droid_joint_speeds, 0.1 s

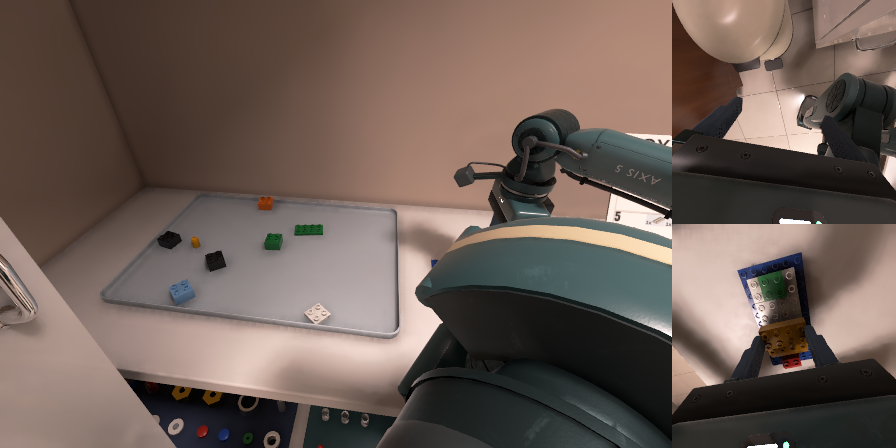R joints 89 134 -85 121 -87 92 -45, 134 -556 855, 0 0 -100, 52 -86 1, 56. L joints -46 14 -2 125 1 -80 -161, 133 283 528, 0 13 -99, 13 -98 -13, 110. Torso joints 266. Base. Head -50 36. Camera 86 -67 1210, 52 -62 -58, -77 -64 0

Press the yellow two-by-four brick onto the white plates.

[0.00, 0.01, -0.08, 0.01, -0.04, -0.08, 0.00, 0.59, 0.00, 0.00, 0.00, 0.00, 0.00, 0.00, 0.00, 0.00, 0.000, 0.000, 0.000, 0.00, 0.00, 0.00]
